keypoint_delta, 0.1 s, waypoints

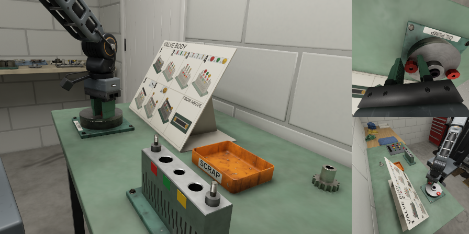R -203 232 692, 0 100 -1, -82 1 57, 33. Camera 297, 1 33 95, 100 -4 0

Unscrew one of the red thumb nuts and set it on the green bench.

R498500504475500481525500519
